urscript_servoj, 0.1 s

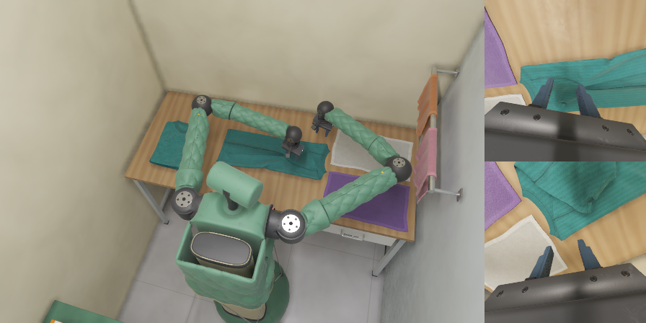R joints 101 52 -104 105 -86 82 -112, 776 -289 998, 0 0 -100, 29 96 0, 48. L joints 98 14 -97 114 94 -83 79, 571 -158 1008, 0 1 -100, 34 94 0, 45. Torso joints 668. Base. Camera -510 -339 2698, 49 22 -84, 27 -96 -10
servoj([1.7542, 0.9156, -1.8162, 1.8301, -1.5004, 1.4384, -1.9525]) # right
rq_move(144) # right
servoj([1.7069, 0.2483, -1.6927, 1.9877, 1.6480, -1.4408, 1.3774]) # left
rq_move(150) # left
set_torso([0.668])
set_base([0.000, 0.000, 0.0000])

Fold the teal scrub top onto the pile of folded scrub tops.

servoj([1.7469, 0.9248, -1.8145, 1.8388, -1.5054, 1.4445, -2.0656]) # right
servoj([1.6942, 0.1733, -1.6926, 1.9447, 1.6340, -1.4330, 1.5422]) # left
rq_move(143) # left
set_base([0.000, 0.000, 0.0002])
